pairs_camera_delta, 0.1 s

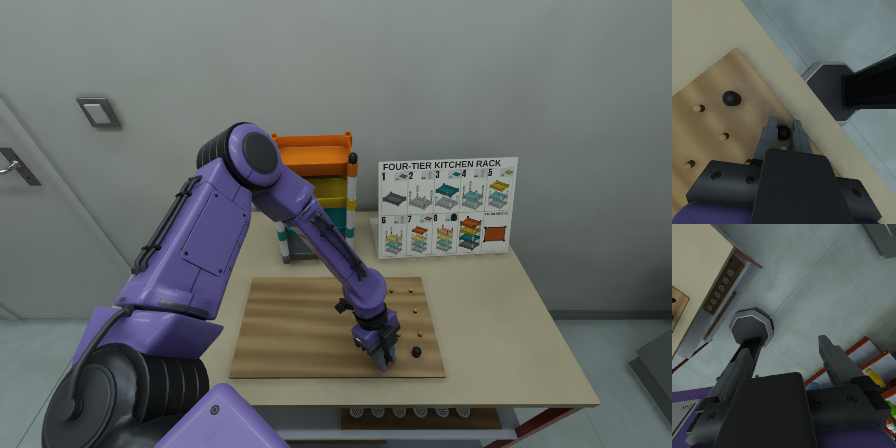R 556 259 103, 0 72 69, 79 42 -44, 94. L 112 311 678, 28 88 39, -76 45 -48, 20. Base. Head 38 44. Camera 733, 0 -72 -69

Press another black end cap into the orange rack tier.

R: position x=+0 y=+0 z=+0 | L: position x=-3 y=-45 z=-35 rotation rx=+0.0 ry=-3.1 rz=-3.0 grip=-20 | base forward=+0 left=+0 turn_left=+0.0 | head pan=-0.2 tilt=+0.0
